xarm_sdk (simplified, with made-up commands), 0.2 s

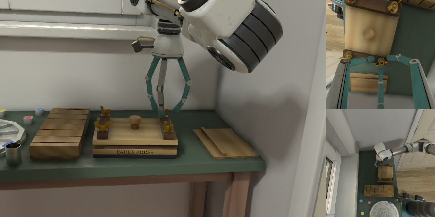R 479 -366 82, 1 0 -100, 98 -19 1, 44, tips 0 -28 199, 26 15 199, -24 14 199. Base. Camera -451 -380 380, 95 2 -30, 4 -100 5
arm.set_servo_cartesian([478.9, -366.5, 82.2, 179.6, -0.1, 78.9])
arm.set_gripper_position(215)
arm.move_thumb(0.0, -27.8, 199.4)
arm.move_index(26.2, 14.8, 199.2)
arm.move_middle(-24.0, 14.1, 199.3)
base.move(0.0, 0.0, 0.0)

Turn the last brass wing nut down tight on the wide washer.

arm.set_servo_cartesian([479.7, -366.5, 83.8, 179.6, -0.1, 78.9])
arm.set_gripper_position(212)
arm.move_thumb(0.0, -27.7, 199.3)
arm.move_index(25.7, 14.4, 199.2)
arm.move_middle(-24.0, 14.7, 199.3)
base.move(0.2, 0.0, 0.0)
